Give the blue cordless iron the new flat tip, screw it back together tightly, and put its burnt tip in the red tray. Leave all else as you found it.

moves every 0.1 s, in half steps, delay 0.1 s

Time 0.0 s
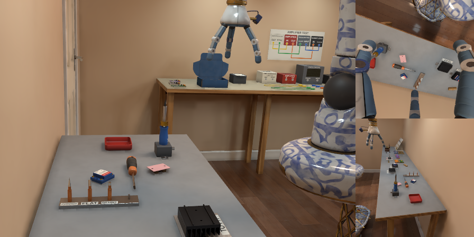C514 R542519531500600499502499400142t500418647i571541647m429541647e623456525

hold
B503500500
B511501500
B522503500
B532504500
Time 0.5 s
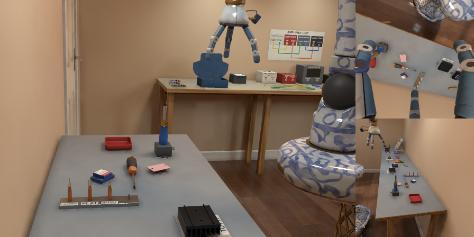C514 R538519531499600499502499400142t500418647i571541647m429541647e619456524

B538504500
B539504499
B535504499
B528504500
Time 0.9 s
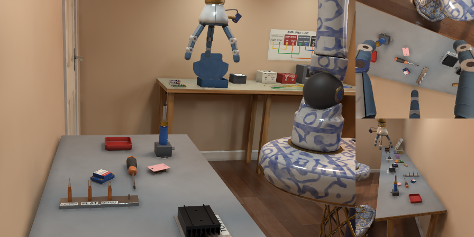C514 R522519529500600499502499400142t500418647i571541647m429541647e604456522

B519503500
hold
hold
hold
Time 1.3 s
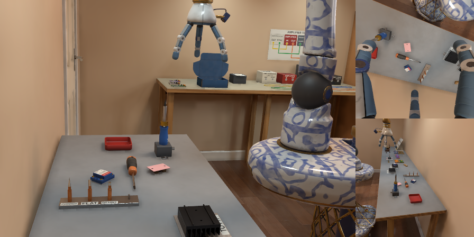C514 R517519528500600499502499400142t500418647i571541647m429541647e599456521

hold
hold
hold
R501500502500502500500
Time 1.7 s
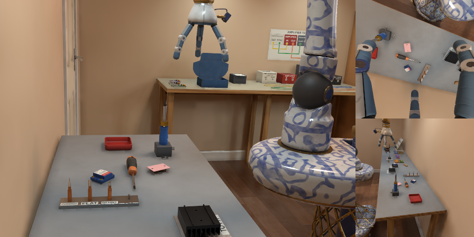C514 R518519528500600499502499400142t500418647i571541647m429541647e599456521

R497502505500514500500t500506500i495497500m505497500
R494504508502530499500t500512500i490494500m510494500
R492506515502550499500t500511500i490494500m510494500
R490508520500568500500t500509499i491495499m509495499
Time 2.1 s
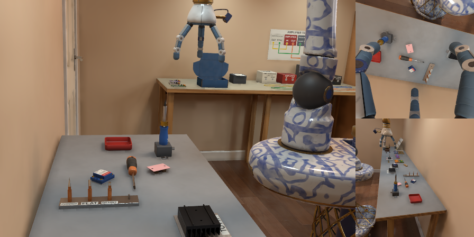C514 R517520530500600500482500402126t500429647i561535647m439535647e597456520

R485512526500584500500t500506500i491495500m509495500
R484512528500594500500t500505500i490495500m510495500
R482514531500600500500t500506500i490494500m510494500
R484512530501600502500t500507500i490494500m510494500
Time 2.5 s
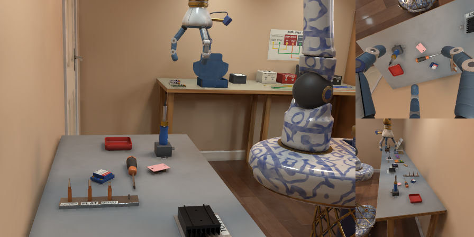C514 R513523535500600500426500433103t500437647i550529647m450529647e592456517

R484514530503600501500t500508500i490494500m510494500
R484514530502600499500t500508500i490494500m510494500
R482512531500600500500t500508500i490494500m510494500
R482512531501600502500t500508500i490494500m510494500
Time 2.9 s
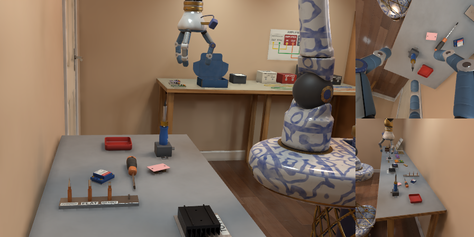C514 R510525542501600500400501499078t500447647i538522647m462522647e586457515

R484514530501600502500t500508500i489494500m511494500
R484514530501600502500t500511500i494497500m506497500e465508482
R482512529501600502500t500512500i495497500m505497500
R484512528502600499500t500512500i497498500m503498500
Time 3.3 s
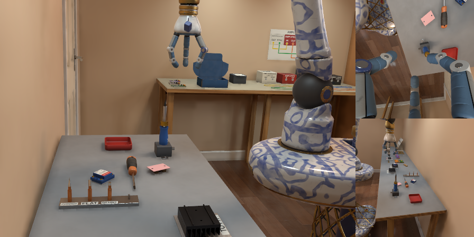C514 R506528548500600500425500566055t500460647i529517647m471517647e579459511

R484514530502600499500t500504499i494497498m506497498
R482516531503600501500t500515495i478487491m522488491
R484518530501600502500t500505500i500499500m500500501
R485518532501600502500t500511497i490494496m510494496
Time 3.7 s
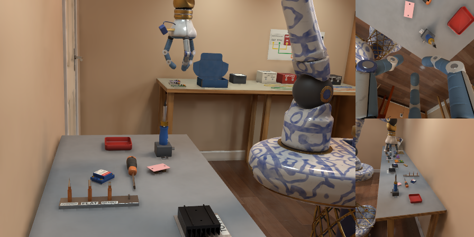C514 R503532554500600500487500599026t500473644i516509643m484509643e570462508

R484520530500600500500t500497503i510506504m490506504e448526481
R482522531502602499500t500496502i508505503e445530479
R482524531503602501500t500495502m491505503e447532483
R484528530503600501500
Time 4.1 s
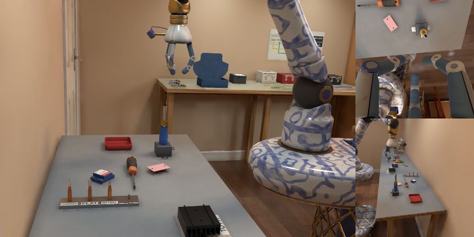C514 R499536561500600500557500582041t500470647i524514647m476514647e558468505

R484532530501598502500
R484538528501596502500
R487546525500586500500
R490550522502572499500
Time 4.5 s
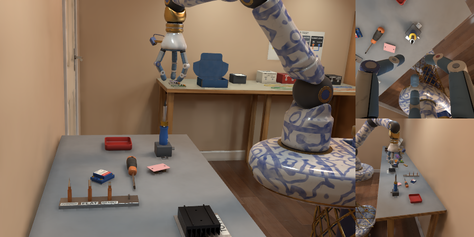C514 R496544566500600500596500528043t500470647i526515647m475515647e547476504

R492548515502546499500
R496540508501524502500
R499522503
R502508499500502500500
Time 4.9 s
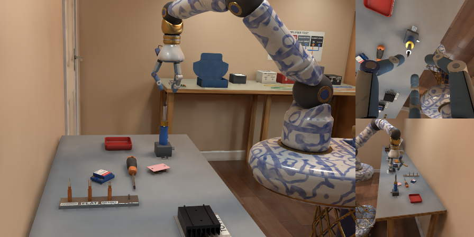C514 R495552569500600500600500506043t500470647i526515647m475515647e543480504

hold
hold
R492514496500516500500t500503500i497499500m502498500
R485534492500534500500t500505499i494496498m506496498
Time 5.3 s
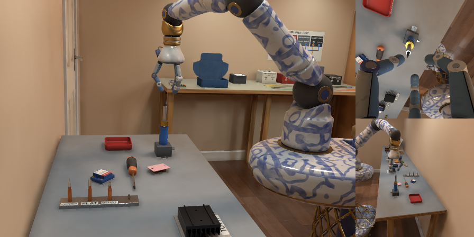C514 R495554568500600500600500502042t500471647i525515647m475515647e542481503

R478558490502556499500t500516494i480489491m520489491e464542480
R481574491503572501500t500504499i495497498m505497498e459554475
R489586493501580502500t500496502i505503503m495503503e459558477
R497588499501580502500i510506505m490506505
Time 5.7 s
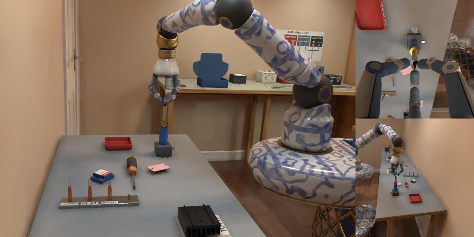C514 R491568566500600500590500456025t500478645i517510644m483510644e534491499

R500574500500568500500
R500556500500552500500
R502538499500536500500
R502526499501526502500
